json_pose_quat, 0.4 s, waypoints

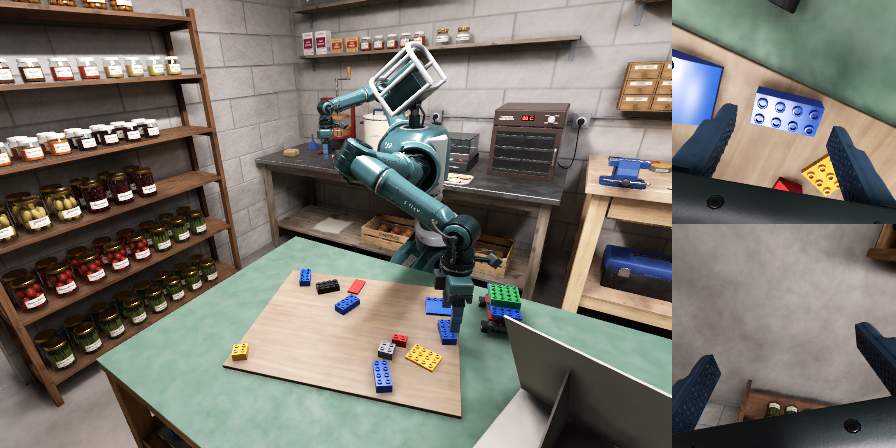R 396 -308 218, 0 0 -100, 0 100 0, 110. L -18 640 68, 2 -1 -100, -5 100 -1, 73. Base. Camera 136 1304 597, 13 -90 -41, -99 -13 -5
{"right": {"position": [0.396, -0.308, 0.218], "rotation": [0.000, 0.000, -1.000, 0.000], "gripper": 0.110}, "left": {"position": [-0.018, 0.640, 0.068], "rotation": [0.008, -0.024, 1.000, -0.006], "gripper": 0.073}, "base": [0.000, 0.000, 0.000]}

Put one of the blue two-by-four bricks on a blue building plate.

{"left": {"position": [-0.015, 0.645, 0.029], "rotation": [0.006, -0.016, 1.000, -0.005]}}
